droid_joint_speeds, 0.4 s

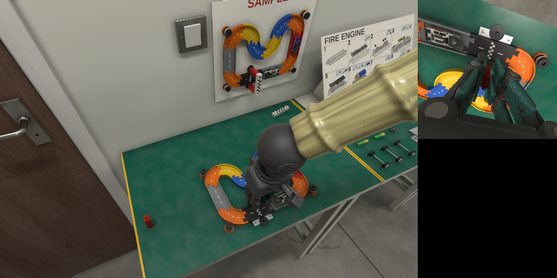R joints 149 18 41 132 -63 -40 69, 532 -21 58, 17 3 -99, -21 98 0, 13. Torso joints 449. Base. Camera 260 127 583, 69 -9 -72, -18 -98 -5

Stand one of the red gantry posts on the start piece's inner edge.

[-0.01, 0.00, -0.02, 0.01, -0.03, 0.04, 0.02, 0.91, 0.001, 0.000, 0.000, 0.000]
